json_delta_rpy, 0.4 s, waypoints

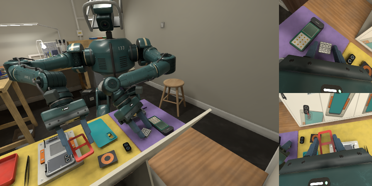R 656 -118 77, 59 32 -74, 47 -88 0, 47. L 575 85 16, 42 49 -76, 76 -65 0, 50. Base. Camera 956 8 360, -89 15 -44, 20 98 -6

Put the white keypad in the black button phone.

{"right": {"position": {"x": 0.5, "y": 0.0, "z": 0.1}, "grip": 0.33}, "left": {"position": {"x": 0.0, "y": 0.1, "z": 3.0}, "rotation": {"roll": -0.3, "pitch": 0.0, "yaw": 0.0}}, "base": {"forward": 0.0, "left": 0.1, "turn_left": 0.0}}
